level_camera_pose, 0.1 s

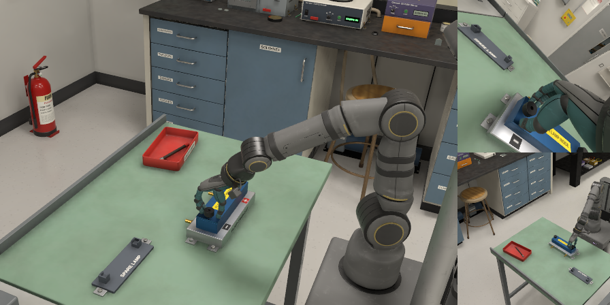R -7 761 1020, 1 100 -1, -87 2 49, 31, tips 13 17 105, 18 61 105, 3 60 105. Base. Camera 842, 3 50 86, 100 -5 0
R498690505501600499413502549031t500500500i500500500m500500500 B500500500

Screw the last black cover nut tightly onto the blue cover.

R498690505501600500401501513031t500501500i500499500m500501500
